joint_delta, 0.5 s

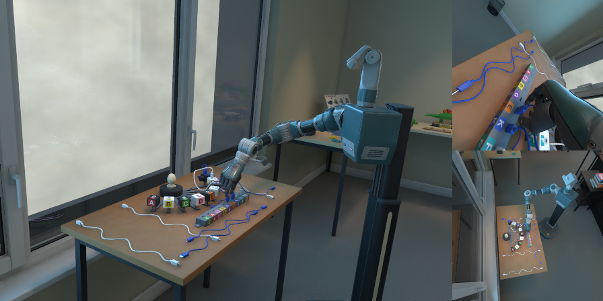R joints 58 42 -73 96 57 -50 -6, 583 -72 73, 17 -12 -98, 55 83 -1, 14, tips 15 26 124, 16 68 126, 6 44 74, -10 40 66, -22 39 60. Torso joints 730. Base. Camera 744 1562 714, -8 -96 -26, -100 6 7

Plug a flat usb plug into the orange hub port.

R505486500479506500490492t500505500i500493500m500500500r500500500l501500499 B500500500
